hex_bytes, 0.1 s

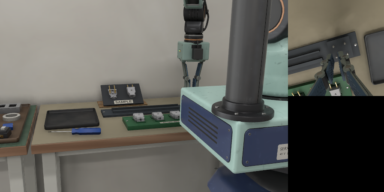R 168 270 1097, 0 100 1, 98 0 22, 13. Base. Camera 1179, 0 25 97, 100 -1 0

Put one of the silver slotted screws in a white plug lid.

80280284B8027E27E3E83800800800
